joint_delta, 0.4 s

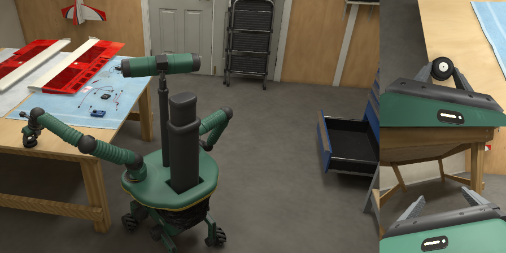R joints 89 76 18 123 80 65 -18, 404 -333 280, 92 39 -7, 39 -92 7, 110. L joints 94 48 89 67 133 -70 -4, 480 613 638, 54 17 -82, 31 -95 0, 62. Torso joints 207. Base. Camera -1373 888 1805, 67 -50 -55, -60 -80 0

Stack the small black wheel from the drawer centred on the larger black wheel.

L500500500502500501501530 B500500500
